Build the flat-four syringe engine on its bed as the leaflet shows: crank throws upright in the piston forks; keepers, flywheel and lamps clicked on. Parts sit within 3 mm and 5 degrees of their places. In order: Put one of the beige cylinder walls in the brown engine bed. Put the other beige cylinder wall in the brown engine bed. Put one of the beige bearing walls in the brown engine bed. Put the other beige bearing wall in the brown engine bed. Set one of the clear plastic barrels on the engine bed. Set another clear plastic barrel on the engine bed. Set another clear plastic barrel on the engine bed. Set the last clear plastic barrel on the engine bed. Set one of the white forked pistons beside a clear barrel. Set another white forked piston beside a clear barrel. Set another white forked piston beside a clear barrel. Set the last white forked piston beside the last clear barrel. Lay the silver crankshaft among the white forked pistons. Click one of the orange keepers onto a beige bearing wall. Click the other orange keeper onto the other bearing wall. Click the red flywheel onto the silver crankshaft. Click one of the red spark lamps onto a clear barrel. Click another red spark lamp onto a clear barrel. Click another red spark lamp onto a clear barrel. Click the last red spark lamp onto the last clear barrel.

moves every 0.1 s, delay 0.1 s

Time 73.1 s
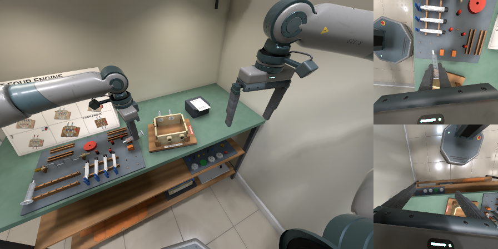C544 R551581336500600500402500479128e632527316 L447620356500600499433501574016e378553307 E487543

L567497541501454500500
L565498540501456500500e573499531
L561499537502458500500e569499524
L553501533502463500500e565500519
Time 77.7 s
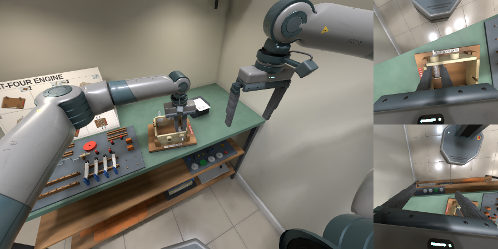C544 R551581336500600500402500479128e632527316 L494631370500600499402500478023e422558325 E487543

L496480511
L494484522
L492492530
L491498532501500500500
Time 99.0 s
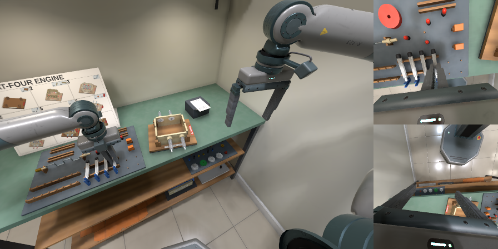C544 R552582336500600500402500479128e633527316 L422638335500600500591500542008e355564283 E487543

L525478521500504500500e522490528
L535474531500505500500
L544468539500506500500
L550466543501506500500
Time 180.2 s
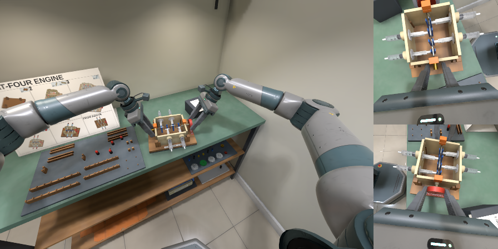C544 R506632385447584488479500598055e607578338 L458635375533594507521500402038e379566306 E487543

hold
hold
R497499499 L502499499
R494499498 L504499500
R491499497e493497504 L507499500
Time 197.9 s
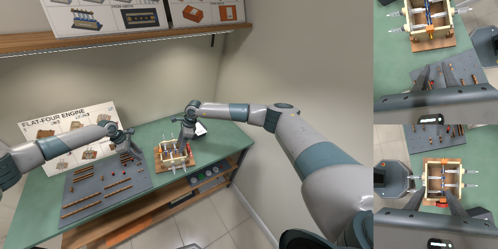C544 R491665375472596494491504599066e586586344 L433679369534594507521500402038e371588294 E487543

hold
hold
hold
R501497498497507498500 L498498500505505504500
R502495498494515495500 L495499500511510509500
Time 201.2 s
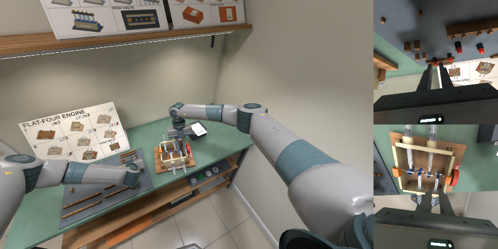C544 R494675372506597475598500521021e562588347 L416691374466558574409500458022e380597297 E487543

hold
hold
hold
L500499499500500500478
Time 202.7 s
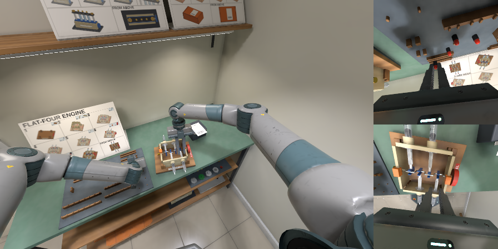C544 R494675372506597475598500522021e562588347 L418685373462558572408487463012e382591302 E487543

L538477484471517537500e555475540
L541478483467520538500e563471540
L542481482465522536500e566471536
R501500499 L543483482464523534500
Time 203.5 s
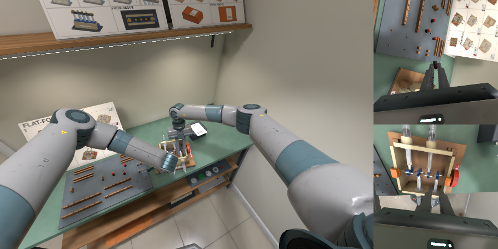C544 R494678372506597474598500521021e561589347 L445672362442564550453423543012e419574322 E487543

R500514495 L543492482463530518500
R501507493 L543494482463531515500e529491504
R501501492 L542495482465533512500e520494502
R501499492 L541496482466534509500e514496501
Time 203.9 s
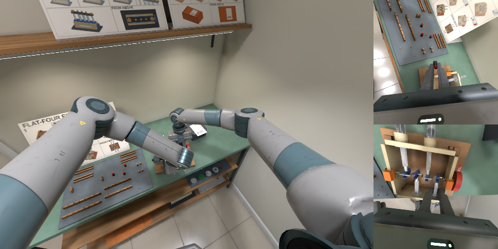C544 R494683371506596474598500522021e560593345 L458669356441569542488441580012e434567325 E487543

R500499494 L540498483468536506500e506500500
L541500482470538504500e503500500
L540502482472539501500e503495501
L540502483475540498500e502492501
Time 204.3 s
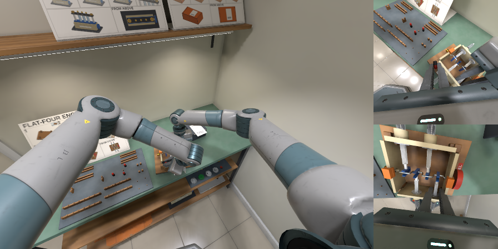C544 R495684369505597475598500521021e561593345 L475669350451580534536483592012e438567325 E487543

L539504483477541496500e497491501
L538506483480541494500
L534511484484539492500
L531514486488535491500
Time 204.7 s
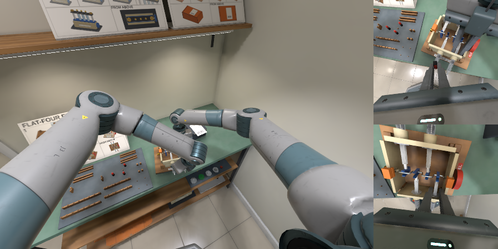C544 R495683369505597475598500521021e562592345 L489670344469590529576505565012e438563325 E487543

L526517488492530491500
L521519490495525492500
L514520493497517494500
L508520495498511496500
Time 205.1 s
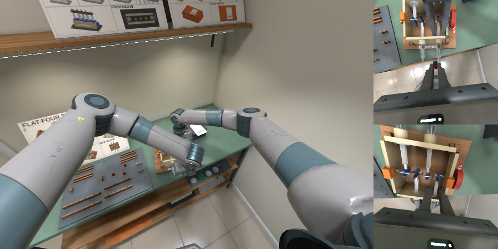C544 R495683369505597475598500521021e562592345 L499675340489596526595503531012e435566325 E487543

L504514496
hold
hold
hold
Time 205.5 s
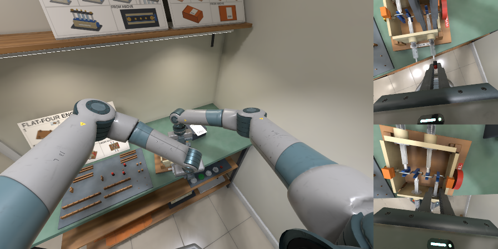C544 R495683369505597475598500521021e562592345 L501681339495597525598500521012e434570325 E487543

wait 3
L499499498
hold
hold
L498500500
L497501502
L497502504
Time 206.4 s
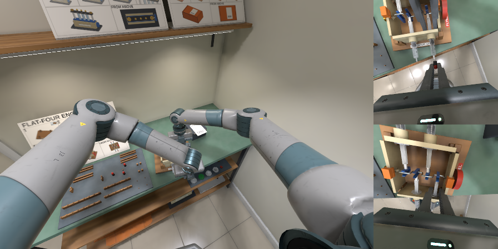C544 R495683369505597475598500521021e562592345 L501681339494597525598500521012e434570325 E487543

L497502504
L498502503
L499503501
L499503500
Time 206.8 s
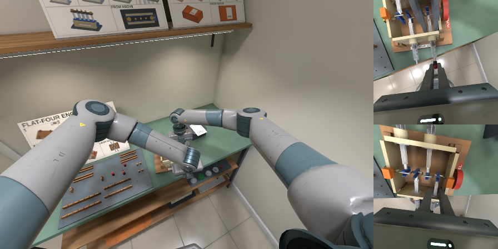C544 R495683369505597475598500521021e562592345 L500682341495597525598500521012e433570325 E487543

L499503499501500500500
L499502500502500500500
L499502500505500501500
L499502501509500503500
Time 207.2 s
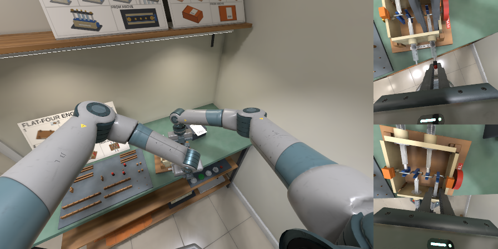C544 R495683369505597475598500521021e562592346 L500684341494596526598500521012e433571324 E487543

L499502500514500504500e510513498
L499501500517500504500e508523496
L499501500518500504500e504533493
L499501500519500504500e504538491
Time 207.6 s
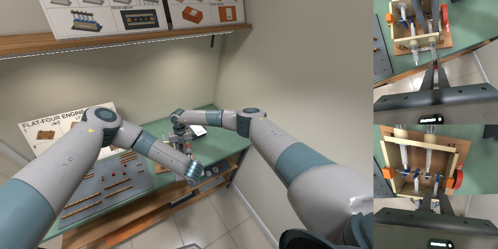C544 R494683369505597475598500521021e562592345 L500685342491590542598500521012e436576324 E487543

L499501500518500504500e504538490
L500500500513500503500
L500499499
hold
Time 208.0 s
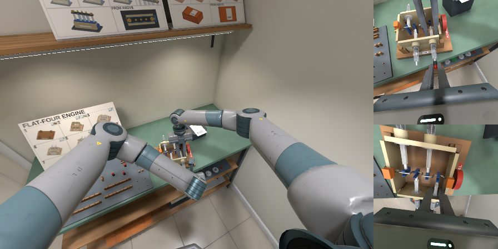C544 R495684369505597475598500521021e562593345 L500686342487580558598500521012e438588321 E487543

hold
L499498502
L498498505
R501499494 L497497507
R501499492 L497498507
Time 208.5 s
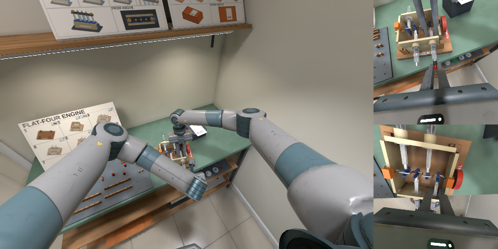C544 R495684369505597475598500521021e562593345 L500685343487580559598501521012e438588321 E487543

R502499491 L497498508
R502500489 L497498510
hold
hold
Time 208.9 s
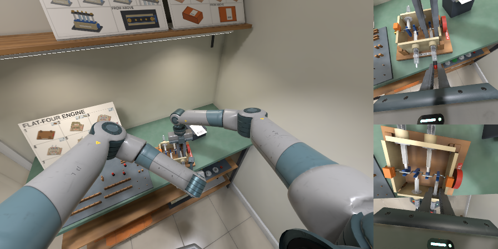C544 R495683369505597477598500521021e563592346 L500685344487581557598501521012e437587321 E487543

R501502492 L498498504
R500502496 L499498499
R499502498 L499499496
R499500500 L500499495
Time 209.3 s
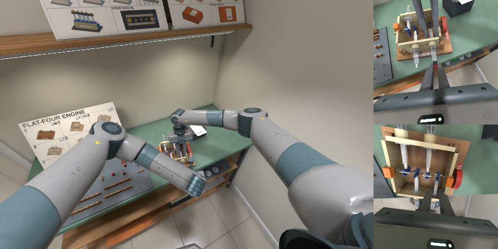C544 R495683369505597477598500521021e563592346 L499685344487581557598500521012e437587321 E487543

R499499501
hold
hold
hold
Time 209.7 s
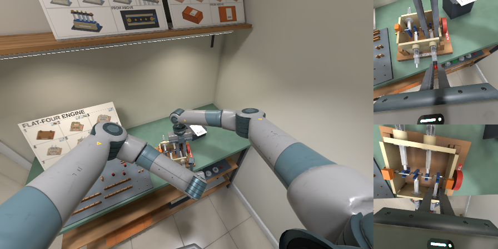C544 R495684370505597475598500521021e561593345 L499685344487580559598500521012e438588321 E487543

hold
hold
L500499497
L499499499500500500510
L499499499500500500509
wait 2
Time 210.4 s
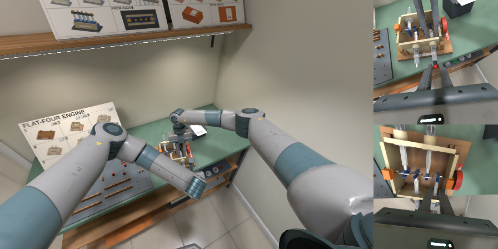C544 R494684370505597475598500521021e561593346 L499685344487580559598501521021e438588321 E487543

L500498499
R499499501 L501493495
R499497503 L502488491
R498489504 L502485489
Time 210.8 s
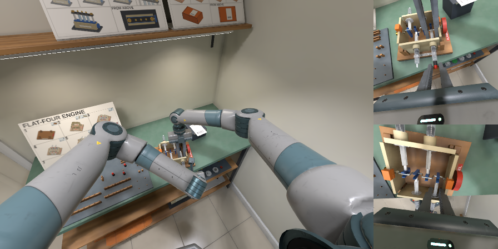C544 R494684370505597474598500522021e560593345 L499684343487580559598500521021e438588321 E487543

R499481503 L500486490500500499500
R499478501 L495487493499499497500
R498481500 L488487497497497494500
R490487497 L474489501493494488500
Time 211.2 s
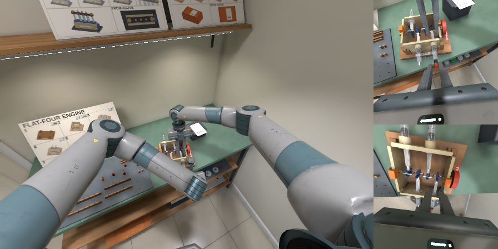C544 R494678372505597475598500521021e561590347 L499679341488580558598499522021e437585322 E487543

R482493495 L460492504490491482500e424485492
R473497492 L446496505486488477500e404480483
R468498491 L438499504483486474500e396481471
R469498490 L432501504480484472500e391481458
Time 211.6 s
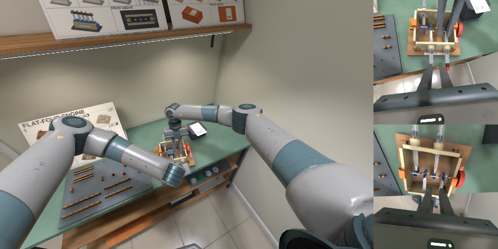C544 R488676370505597475598500521021e557589347 L485677342500589546592482534021e414580320 E487543

R474498491 L428504504478482470500
R483499494 L430504505477482472500
R492499497 L436504506478483475500e434491452
L443504507479485478500e450506455
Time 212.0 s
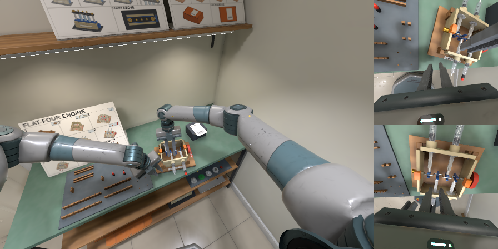C544 R480676368506597475598500522021e550589347 L461679344524594524574467559021e379574305 E487543

L446505507479486480500e460526454
R502499499 L446506506479486481500e471540457
L444507504477486482500e482546462
L443508503475487483500
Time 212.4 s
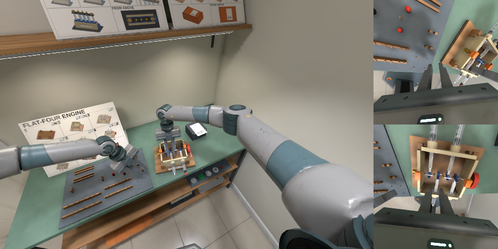C544 R479676368506597475598500521021e549589346 L441681347543590505553470579021e363580288 E487543

L444507503474487483500
L449506504476488485500
L456505504479490487500
L465504503483493490500
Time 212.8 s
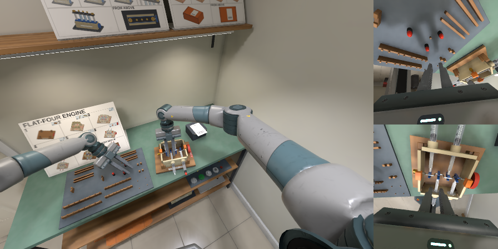C544 R480676368506597475598500521021e549589347 L421684349560579487536488593021e363592282 E487543

L475503501487495493500
L487501500492497497500
hold
L500499499
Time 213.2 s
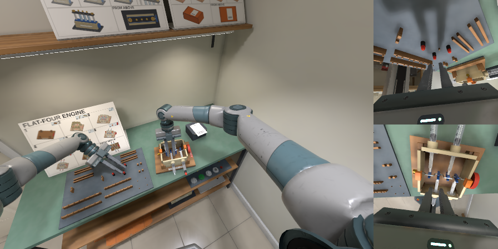C544 R480676368506597475598500521021e549589346 L413685350568570480529499596021e370598287 E487543

hold
L501499499
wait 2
R502499499 L503499499
R503499499
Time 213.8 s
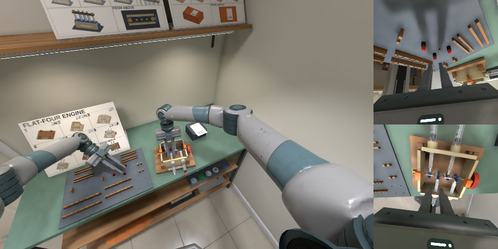C544 R480676368506597475598500521021e549589346 L412686350568571479529500596021e370598288 E487543

hold
L502498499
hold
hold
hold
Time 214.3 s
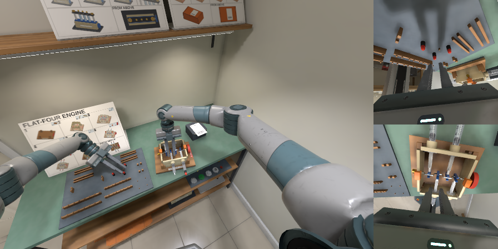C544 R480676368506597475598500521021e550589346 L413685350568571479529500596021e370598288 E487543

L502507499
L502516499
L502520498
L501518499
L501512499
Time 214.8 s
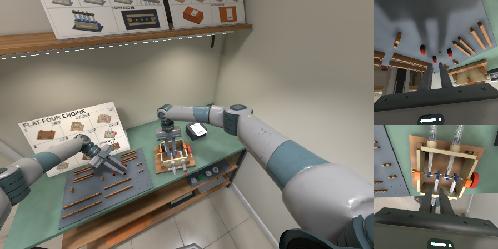C544 R480676368506597475598500521021e550589347 L413690350568571479529500596021e373601289 E487543

R501499499 L502507498
L501502499
hold
hold
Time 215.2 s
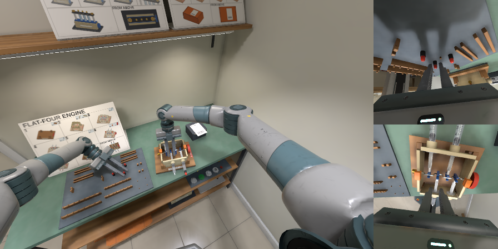C544 R480676368506597475598500521021e549589346 L413694350568571479529500596021e376603290 E487543

L501499499500500500479
hold
hold
hold
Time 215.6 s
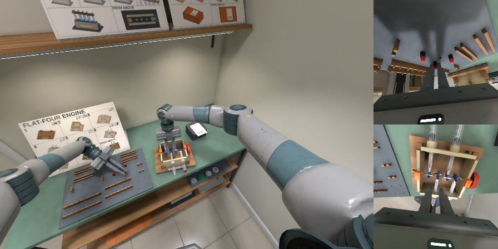C544 R480676368506597475598500521021e549589346 L413694350568571479529500596010e376604290 E487543

hold
L501498498
hold
hold
hold
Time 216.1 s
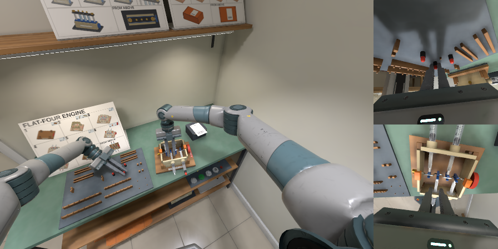C544 R480676368506597475598500522021e549589346 L413694350568571479529500596011e376604290 E487543

L503489499501501501500e497492502
L506481498502501502500e487485497
L514475497507504504500e475476489
L523475494511505506500
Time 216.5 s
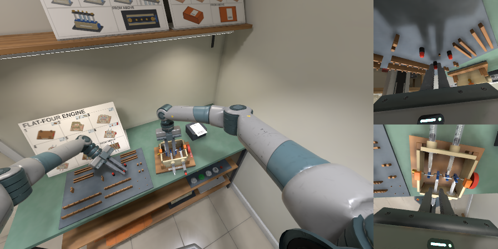C544 R480676368506597475598500521021e549589346 L413690350566572480530499595011e373601289 E487543

L533475493516508508500
L541476491518511510500
L548476491521513512500
L556477489524516515500e492469505
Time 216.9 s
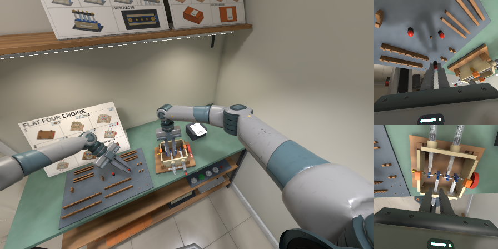C544 R480676368506597475598500522021e550589347 L425682348556582488541485590011e363591283 E487543

L562477488526518518500
L567479487526521521500e516463533
L567481487525522522500e531470544
R502503499 L566485487524522523500e544481550
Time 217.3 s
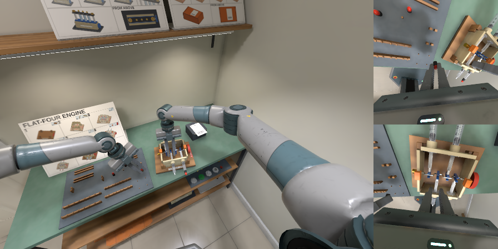C544 R480676369506597475598500522021e549589347 L446675344535593505565471571011e362580287 E487543

R502510500 L564489488522522524500e557492553
R502517499 L561493489520520524500e568501553
R501520499500501500500 L556497491517518523500
R501517497 L550502492514516521500
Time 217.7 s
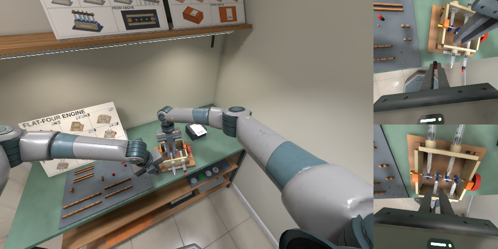C544 R480680369506596474598500521021e548591346 L468672339512596524587478544011e380575305 E487543

R501511494 L543507492512514519500
R502504492 L535511493509512516500
R502500492 L527517494507509513500
R501499493 L519520496505506509500
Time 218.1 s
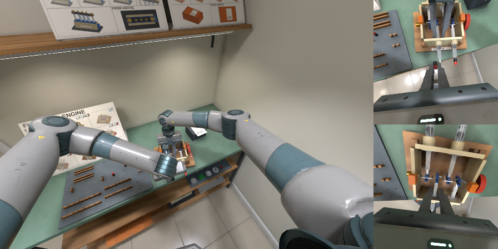C544 R480684367505596474598500521021e548594345 L481674337497593536596492527011e405578317 E487543

L512522497503504506500
R500499496 L506518498
hold
hold
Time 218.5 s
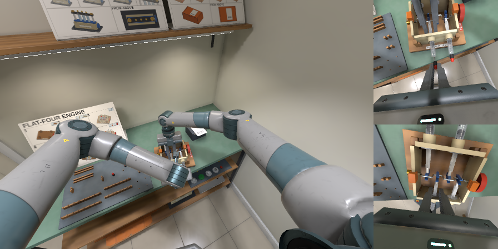C544 R480684366505597475598500521021e549594345 L486682336491591540598500521011e417584319 E487543

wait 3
L499499498
hold
hold
L499499499
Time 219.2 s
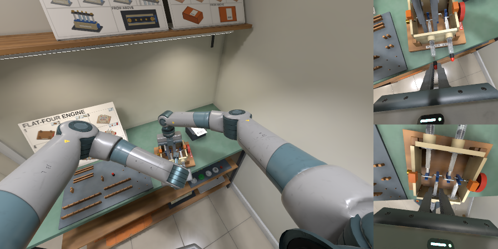C544 R480684366505597475598500521021e549594345 L486683336491591540598500521011e417585319 E487543

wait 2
L499500501
L498500503
L498501504
L498501504
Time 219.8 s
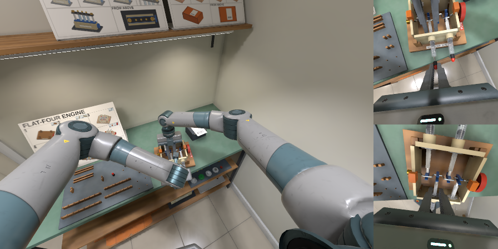C544 R480684366505597475598500521021e549594345 L486683336491591540598500521011e417585319 E487543

L499502503
L499503501
L500503500
L500503500501500500500
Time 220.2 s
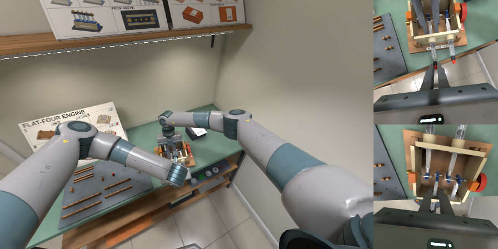C544 R480684366505597475598500521021e549594345 L486684338491591540598500521011e416585319 E487543

L500502500502500501500
L500501500505500501500
L500501501509500502500
L499502501514500503500
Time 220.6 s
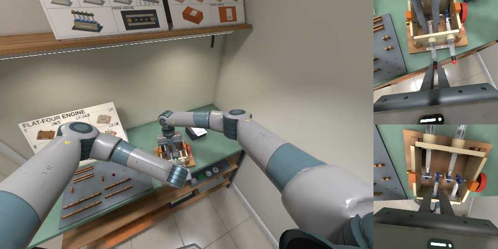C544 R480684366505597475598500521021e549594345 L485685338491590542598500521011e417586319 E487543

L499502500517500504500
L500501500519500505500
L500501500518500505500
L500500500518500504500
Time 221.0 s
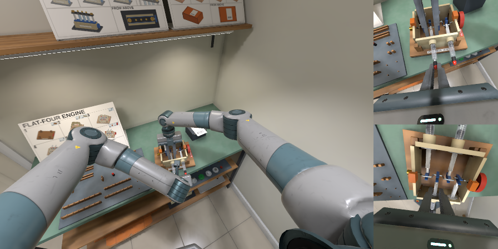C544 R480684366505597475598500521021e549594345 L485686339487580559598500521011e422592318 E487543

L500500499512500502500
L500499499506500501500
hold
hold
